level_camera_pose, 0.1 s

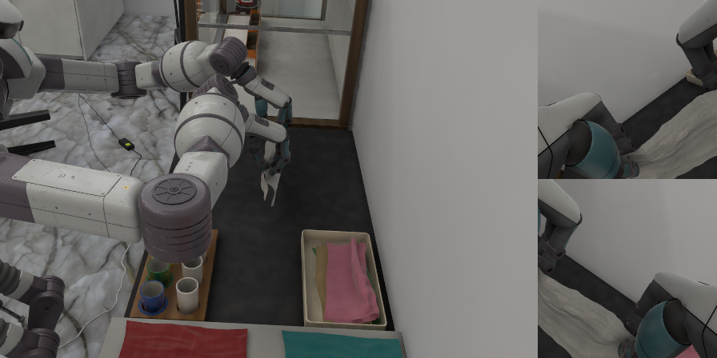R 43 765 1123, 12 99 0, 99 -12 2, 0, tips 19 46 153, 25 64 154, 6 62 154. L 56 766 1303, 11 99 -2, -99 12 12, 0, tips 23 -47 155, 31 -64 155, 6 -60 154. Base. Camera 927, 3 58 81, 100 -5 0
R511691531512599500599488502000t500500500i500500500m500500500 L514692576511599498401512512000t500500500i500500500m500500500 B500500500

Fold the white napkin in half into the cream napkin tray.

R517689523515599500599485502000t505526490i503482492m501493496 L520689568516599498402516511000t502467486i497521491m501508496
